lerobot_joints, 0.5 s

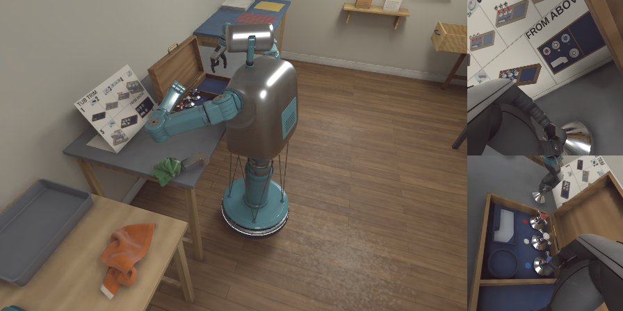R joints 87 65 -52 124 100 -85 -1, 419 -227 1013, -7 -12 -99, 49 86 -14, 40, tips 15 9 125, 15 84 125, 7 44 74. L joints 80 45 -74 122 40 -107 100, 507 217 879, 0 0 -100, -84 -55 0, 8, tips 15 -30 124, 16 -63 125, 7 -44 71. Torso joints 225. Base. Camera -455 1108 1824, 36 -62 -69, -86 -51 1
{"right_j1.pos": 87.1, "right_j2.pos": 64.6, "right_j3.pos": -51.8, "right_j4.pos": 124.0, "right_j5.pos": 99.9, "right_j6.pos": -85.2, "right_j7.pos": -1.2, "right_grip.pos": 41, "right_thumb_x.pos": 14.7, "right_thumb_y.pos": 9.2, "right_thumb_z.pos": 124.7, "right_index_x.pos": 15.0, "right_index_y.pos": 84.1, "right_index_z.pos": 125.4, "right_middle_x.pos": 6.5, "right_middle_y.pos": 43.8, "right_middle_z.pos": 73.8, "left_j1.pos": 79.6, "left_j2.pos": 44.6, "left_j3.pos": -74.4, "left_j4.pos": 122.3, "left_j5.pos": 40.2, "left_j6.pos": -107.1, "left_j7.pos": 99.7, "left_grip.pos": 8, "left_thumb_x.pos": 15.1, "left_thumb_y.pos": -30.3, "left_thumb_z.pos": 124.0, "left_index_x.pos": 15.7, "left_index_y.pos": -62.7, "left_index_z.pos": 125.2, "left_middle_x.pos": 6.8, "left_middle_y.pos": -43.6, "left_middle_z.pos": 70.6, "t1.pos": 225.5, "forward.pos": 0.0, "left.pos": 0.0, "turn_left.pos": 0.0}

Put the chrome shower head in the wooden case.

{"right_j1.pos": 87.5, "right_j2.pos": 65.8, "right_j3.pos": -51.7, "right_j4.pos": 125.2, "right_j5.pos": 96.5, "right_j6.pos": -83.6, "right_j7.pos": 7.1, "right_grip.pos": 41, "right_thumb_x.pos": 14.8, "right_thumb_y.pos": 9.0, "right_thumb_z.pos": 124.7, "right_index_x.pos": 15.1, "right_index_y.pos": 84.1, "right_index_z.pos": 125.4, "right_middle_x.pos": 6.6, "right_middle_y.pos": 43.8, "right_middle_z.pos": 73.5, "left_j1.pos": 94.7, "left_j2.pos": 42.4, "left_j3.pos": -80.9, "left_j4.pos": 127.7, "left_j5.pos": 52.0, "left_j6.pos": -105.0, "left_j7.pos": 98.9, "left_grip.pos": 0, "left_thumb_x.pos": 17.0, "left_thumb_y.pos": -48.8, "left_thumb_z.pos": 118.2, "left_index_x.pos": 18.4, "left_index_y.pos": -45.0, "left_index_z.pos": 119.3, "left_middle_x.pos": 6.8, "left_middle_y.pos": -43.7, "left_middle_z.pos": 64.7, "t1.pos": 225.8, "forward.pos": 0.0, "left.pos": 0.0, "turn_left.pos": 0.0}
